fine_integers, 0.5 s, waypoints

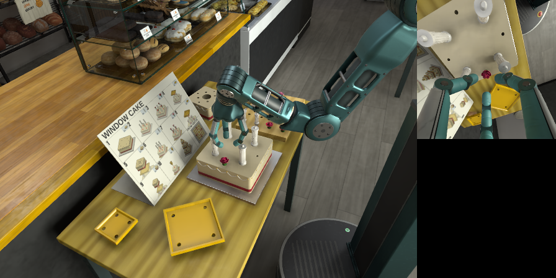R 475 -49 159, 3 8 -100, -19 98 8, 37, tips 0 -27 152, 23 13 152, -23 13 152. Base. Camera 442 666 782, 10 -75 -65, -100 -7 -7
47499,-4886,15941,-2923,30921,1225,3695,0,-2678,15216,2301,1329,15237,-2335,1348,15229,0,0,0

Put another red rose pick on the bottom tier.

40551,-14122,17366,-3503,30950,894,3721,0,-2604,15216,2299,1370,15233,-2332,1388,15224,0,0,0
